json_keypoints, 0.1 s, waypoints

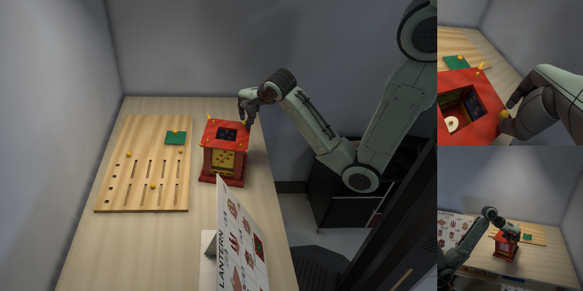R 474 -118 207, 6 -7 -100, 70 -71 9, 11, tips 20 35 149, 21 77 151, 8 53 88, -13 48 80. Base. Camera 228 728 846, 28 -70 -66, -91 -40 3
{"arm": {"points": [466.7, -110.3, 326.4, 462.7, -107.2, 205.5, 484.6, -129.4, 208.3], "thumb": [19.5, 34.6, 149.1], "index": [20.6, 77.0, 150.5], "middle": [7.8, 52.9, 88.2], "ring": [-13.3, 48.4, 79.6]}, "base": [0.0, 0.0, 0.000]}

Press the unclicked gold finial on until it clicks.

{"arm": {"points": [467.2, -110.1, 326.6, 466.8, -110.2, 206.2, 481.1, -124.7, 207.9], "thumb": [19.6, 41.9, 148.9], "index": [21.8, 68.8, 150.5], "middle": [7.4, 52.7, 89.5], "ring": [-13.3, 48.4, 78.6]}}
